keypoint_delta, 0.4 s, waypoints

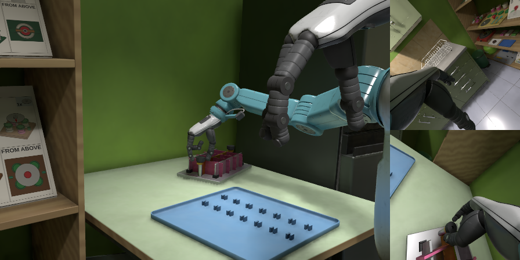R 26 325 1283, 0 100 0, -98 0 -20, 21, tips 15 22 125, 16 72 126, 6 44 74. L 120 63 393, 1 100 0, 84 -1 55, 96, tips 15 12 123, 21 -106 124, 4 -106 125. Base. Camera 400, 1 18 98, 100 -3 0

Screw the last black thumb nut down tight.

R500500500492500498509500501t500505500i500491500m500500500 L500500500 B500500500
